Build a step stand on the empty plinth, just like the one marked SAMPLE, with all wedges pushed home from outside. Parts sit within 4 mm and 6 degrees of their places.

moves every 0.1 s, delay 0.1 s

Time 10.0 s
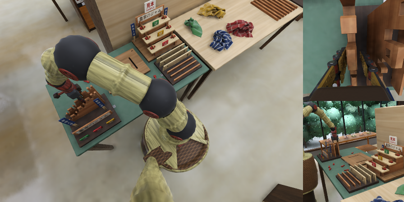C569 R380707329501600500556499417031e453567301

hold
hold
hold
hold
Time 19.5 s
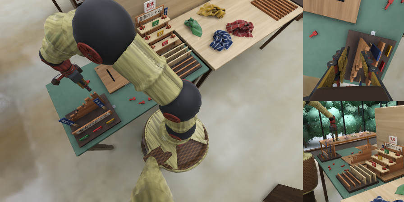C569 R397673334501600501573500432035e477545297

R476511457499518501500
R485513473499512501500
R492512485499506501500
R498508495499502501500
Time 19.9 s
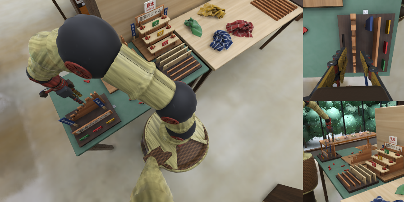C569 R388678319501600501557500418035e471548292

hold
hold
hold
hold
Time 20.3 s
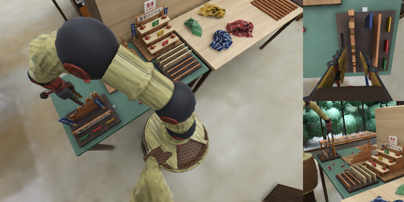C569 R387679318500600500556500417035e469549291

hold
R502498500
hold
hold
R502498500
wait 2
R502503500
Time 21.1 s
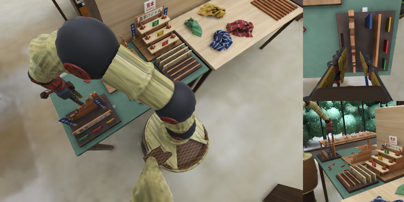C569 R388679318500600500556500417035e469549291

R502510501
R502526501500500499500
R501540500
R501549499
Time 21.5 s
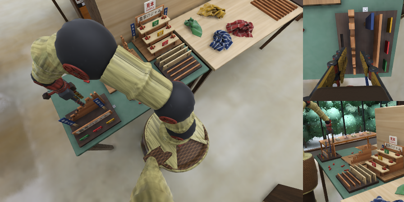C569 R388686319501600500556499417035e464554293

R501547499500500501500
R502537500
R502525500
R502512500
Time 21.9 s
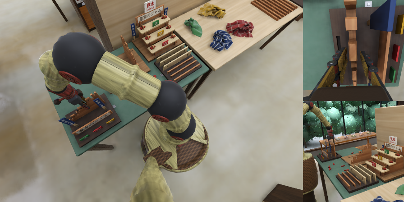C569 R388704318501600500556499417035e458561295

hold
hold
R501498500500500500465
hold
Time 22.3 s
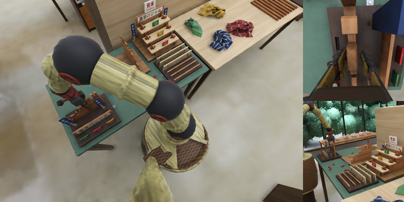C569 R388707318501600500556499417035e457562295

hold
hold
hold
hold
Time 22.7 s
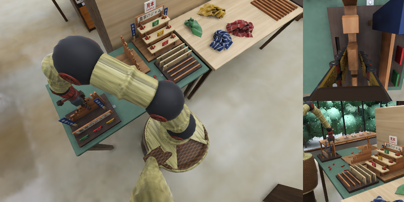C569 R388707318501600500556499417020e457562295

hold
hold
hold
hold
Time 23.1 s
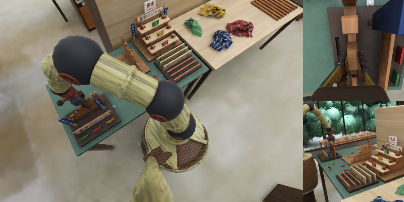C569 R388707318501600500556499417012e457562295

hold
hold
R501489499
R502480501
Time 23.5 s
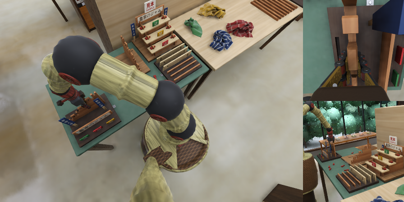C569 R388707318501600500556499417011e457562295

R503475508500496501500
R506477519500490500500
R510483536500480500500
R513488551500472500500
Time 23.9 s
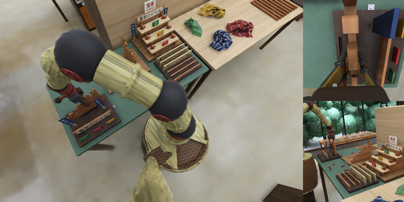C569 R389699322500600500561500421011e461558296

R516492561500466500500
R518493566500464500500
R519495567501462500500
R518496567501462500500
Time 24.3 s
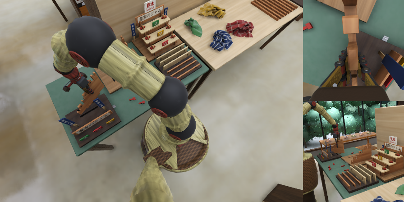C569 R395696347500600499592499460011e466559310

R518498567501462500500
R518499567501462501500
R518500567501463501500
R518501564501464501500
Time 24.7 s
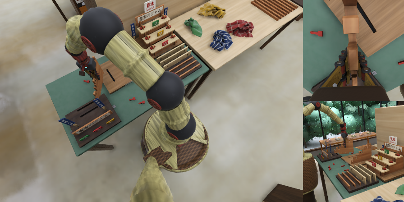C569 R401696371500600499600500505011e467563320

R516503557501468500500
R513505546502473500500
R509507531502482500500
R505507517501489500500
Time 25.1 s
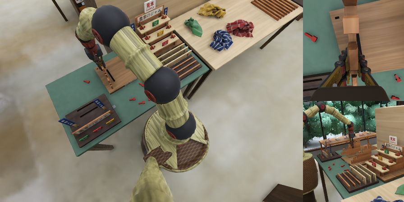C569 R408698395500600499586500551011e469571333

R503504507501495500500
hold
hold
hold
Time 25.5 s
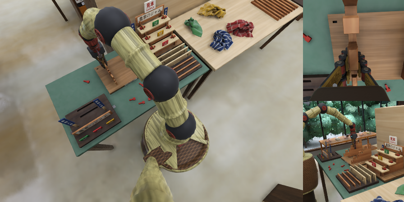C569 R408700398500600500583500556011e469573334

hold
R501502499
R501505499
R501511499
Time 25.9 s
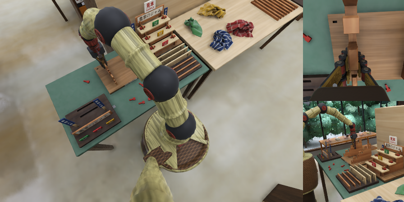C569 R408701398500600500583500556011e468573334

R501513500
R502512500
R502509499
R501503499
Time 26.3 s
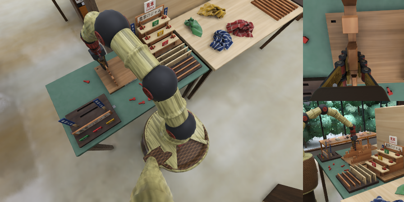C569 R408707398500600500583500556011e467576335

hold
R501500500
R501500500500500500500
hold
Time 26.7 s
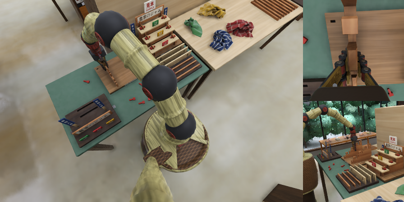C569 R408707398500600500583500556011e467576336

hold
R502501500500500500523
hold
hold
hold
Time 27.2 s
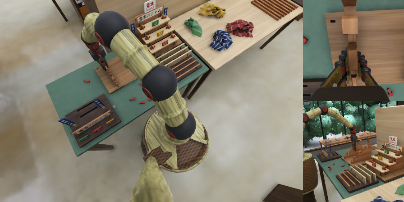C569 R408707399500600500583499556012e467576336

hold
R501497499
hold
hold
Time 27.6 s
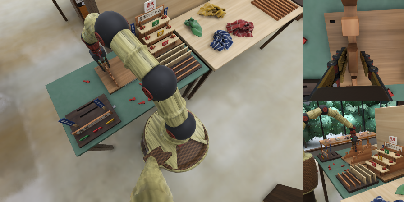C569 R408708398500600500583499556035e467577336

hold
hold
R502488500
R502476500
R501458500
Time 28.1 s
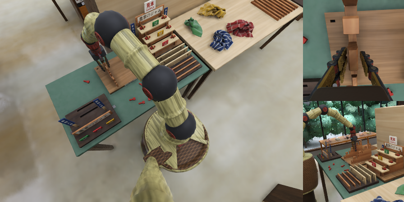C569 R408705398501600500583499556035e467576335

R501448499
R501443499
R503448499500499500493
R509460500500498500500
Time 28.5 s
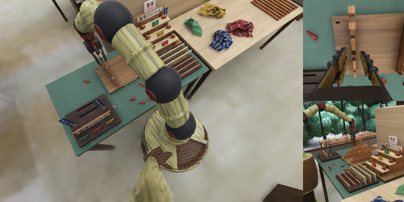C569 R408684398500600501582499557035e472564330

R519473500499495500500
R536487500499491499500
R552496500500486500500
R564504500500483500500
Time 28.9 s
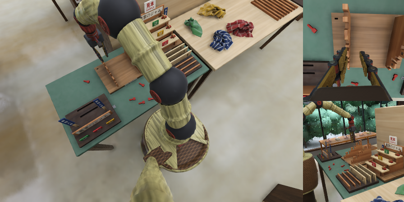C569 R421677398500600501575499566027e481557327

R569508499500482500500
R569512499500482499500
R569515499500482499500
R569516500500481499500
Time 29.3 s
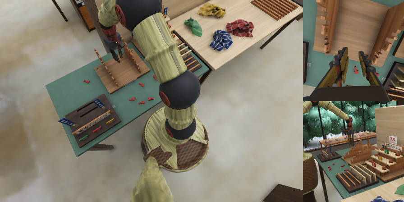C569 R447682398499600501556500583028e493551325

R570517500500481499500
R569516500500481499500
R569516500500482499500
R569516499500482499500
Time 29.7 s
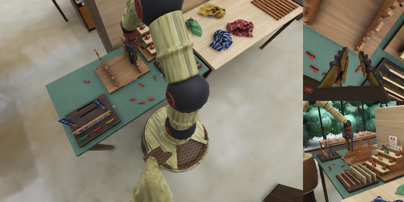C569 R474689398499600501533500594028e505549326

R569516499500481499500
R569516499500481499500
R569516500500481499500
R569516499500482499500
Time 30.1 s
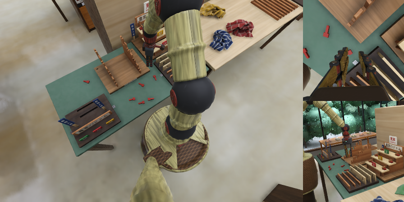C569 R498695397499600500510500599028e513549328

R568516500501482499500
R568516499501481499500
R568517499500481499500
R569517499500481498500
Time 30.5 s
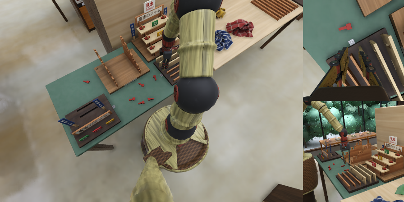C569 R528703397498600500481500598028e528553332

R569516500500482498500
R568515499501482499500
R565515499501482499500
R558513499501484499500
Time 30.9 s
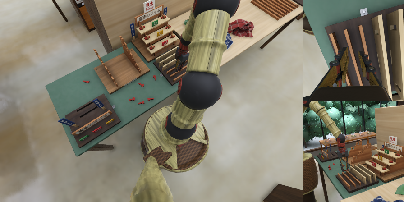C569 R555710396498600500457499590028e542557336

R548511500500487498500
R534507500500491498500
R522504500500494498500
R511501500
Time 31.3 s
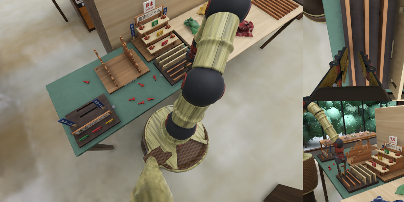C569 R568714396498600499445500584028e549561338

R504499499501499499500
hold
hold
hold
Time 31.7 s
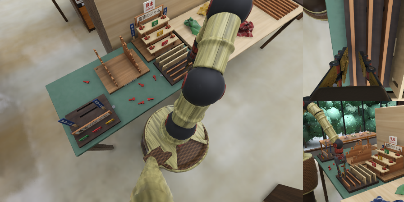C569 R571715396499600500444500583028e550561338

hold
hold
R498498498
hold
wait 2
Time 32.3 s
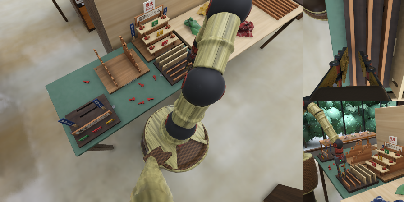C569 R570715396500600500444500583028e550561338

R499504498
R498510497
R498515497
R499515499
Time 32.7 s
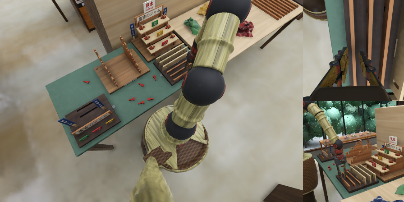C569 R570717396499600500444500583028e550563339

R500513499
R500509499
R500503499
R500500498
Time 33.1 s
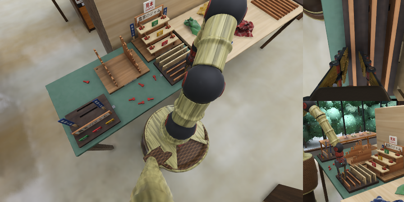C569 R570723396499600500444500583028e551567342

hold
R500498499500500500472
hold
hold
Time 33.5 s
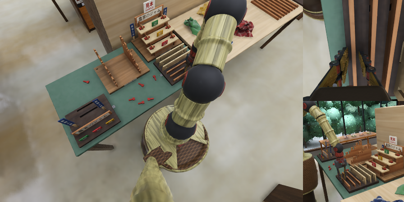C569 R570723396499600500444500583028e551566342

hold
hold
hold
hold
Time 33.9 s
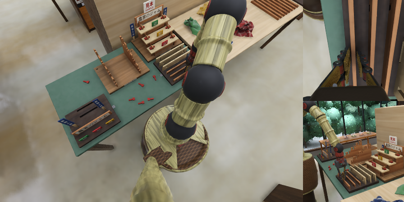C569 R570723396499600500444500583010e551567342

hold
hold
hold
hold
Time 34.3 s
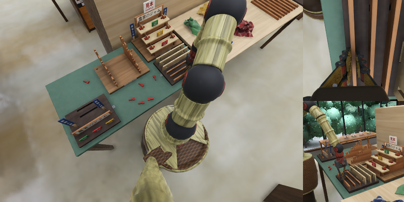C569 R570723396499600500444500583009e551567342

hold
R500489499
R499480498
R492471498
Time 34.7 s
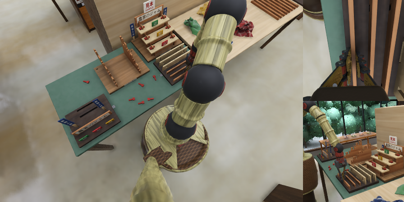C569 R570722396499600500444500583009e551566341

R481470496
R464472495
R449476494
R438480492
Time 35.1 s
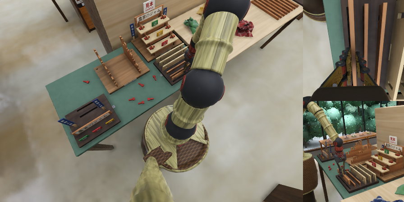C569 R562711395500600500444500583009e545558335

R434482492
R433484491
R432486491
R432488491
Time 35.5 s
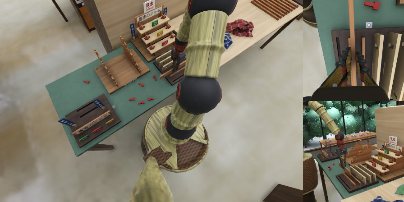C569 R535704392501600500444500583009e529551329

R432488492
R432488491
R432488491
R431488491
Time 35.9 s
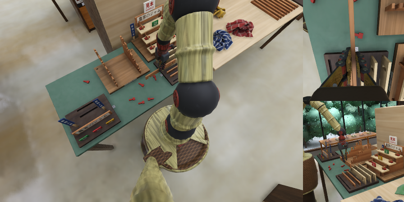C569 R508700390501600500444500583009e517548325

R431488492
R432489491
R432490491
R432492492
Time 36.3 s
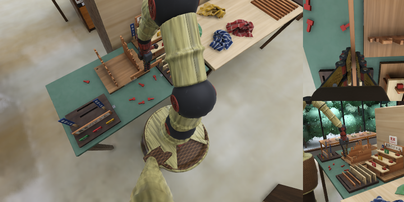C569 R481696387501600500444500583009e505548322

R434495492
R442501493
R453506494
R470515496
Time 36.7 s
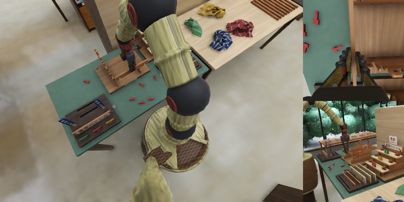C569 R457695384501600500444501583009e494551323

R484522498
R495523500
R500518500
R501509500
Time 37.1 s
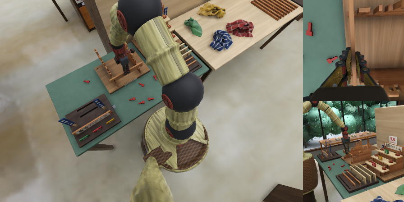C569 R450703383500600500444500583009e490556326

hold
hold
hold
hold
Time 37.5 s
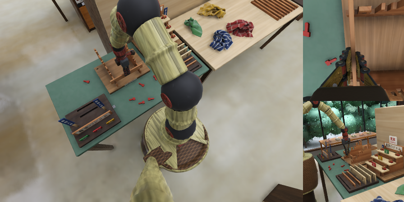C569 R450705383500600500444500583009e490557327

hold
R502499500
R503499501
hold
hold
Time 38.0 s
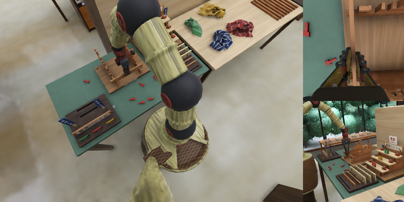C569 R450705384500600500444500583009e490557327

hold
R501500500499499500500
R501504499499499499500
R501511499499500499500
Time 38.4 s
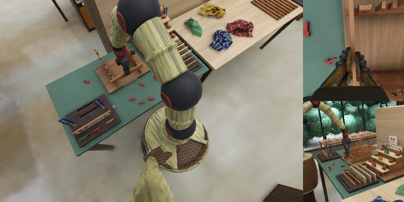C569 R450706384500600499443501582009e489558328

R501516499
R501519500
R501519500
R502517499
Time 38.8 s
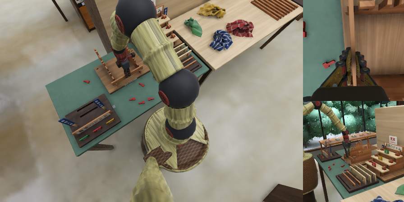C569 R450714384501600498443502582009e487562331

R502514499
R501507499
hold
hold
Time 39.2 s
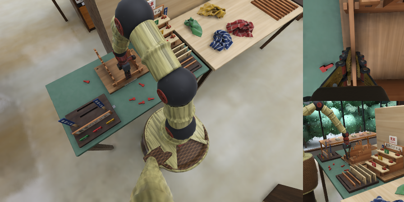C569 R450718384501600498444502583009e486565333

hold
hold
R501499500500500500518
hold
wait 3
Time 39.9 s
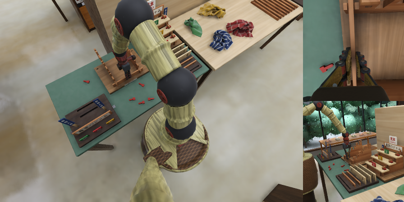C569 R450718384501600498444502583012e486565333

hold
hold
hold
R502488500
R502478500
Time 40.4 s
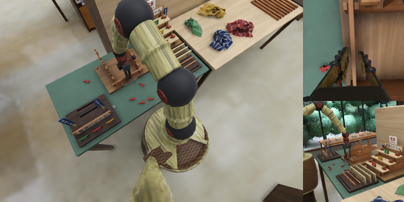C569 R450718384501600498444502583027e486564332

R505467502
R512465503
R527468510
R542476517
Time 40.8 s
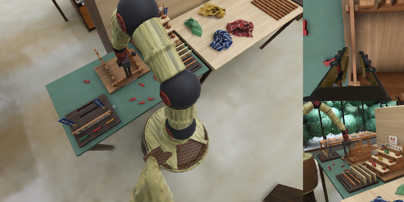C569 R452707384500600499444501583027e490558328

R556485523
R563492525500500500500
R566497526
R566501526
